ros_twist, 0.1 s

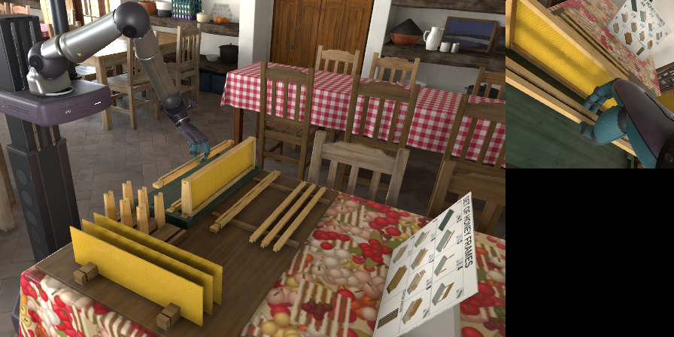R 445 275 891, 1 -2 -100, 100 0 1, 20, tips 15 30 124, 23 65 125, 6 66 125, -10 42 56, -22 42 51. Base. Camera 1234 -802 1526, -41 79 -45, 87 48 5

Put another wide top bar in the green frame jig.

twist: {linear: {x: -0.017, y: -0.003, z: -0.124}, angular: {x: 0.00, y: 0.00, z: 0.00}}
gripper: {position: 0.005}
thumb: {thumb_x: 0.000, thumb_y: 0.000, thumb_z: 0.000}
index: {index_x: 0.000, index_y: 0.000, index_z: 0.000}
middle: {middle_x: 0.000, middle_y: 0.000, middle_z: 0.000}
ring: {ring_x: 0.000, ring_y: 0.000, ring_z: 0.000}
little: {little_x: 0.000, little_y: 0.000, little_z: 0.000}
cmd_vel: {linear: {x: 0.000, y: 0.000}, angular: {z: 0.00}}
